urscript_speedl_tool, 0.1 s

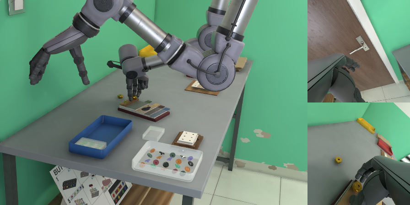R -48 579 1606, 0 100 0, 35 0 94, 40, tips 15 20 125, 23 74 126, 5 74 126, -11 40 66, -27 38 59. L -204 309 947, 0 100 0, 100 0 0, 96, tips 15 12 123, 26 -105 124, 5 -106 125, -16 -106 122, -40 -102 103. Base. Camera 626, 2 35 94, 100 -6 0

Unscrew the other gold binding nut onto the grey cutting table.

speedl(in_tool([0.000, 0.000, 0.000, 0.00, 0.00, 0.00]), a=5) # right
rq_move(160) # right
set_thumb([-0.001, 0.043, 0.000]) # right
set_index([-0.001, -0.035, 0.000]) # right
set_middle([0.000, -0.041, 0.000]) # right
set_ring([0.000, 0.000, 0.000]) # right
set_little([0.000, 0.000, 0.000]) # right
speedl(in_tool([0.000, 0.000, 0.000, 0.00, 0.00, 0.00]), a=5) # left
rq_move(0) # left
set_thumb([0.000, 0.000, 0.000]) # left
set_index([0.000, 0.000, 0.000]) # left
set_middle([0.000, 0.000, 0.000]) # left
set_ring([0.000, 0.000, 0.000]) # left
set_little([0.000, 0.000, 0.000]) # left
set_base([0.000, 0.000, 0.00])
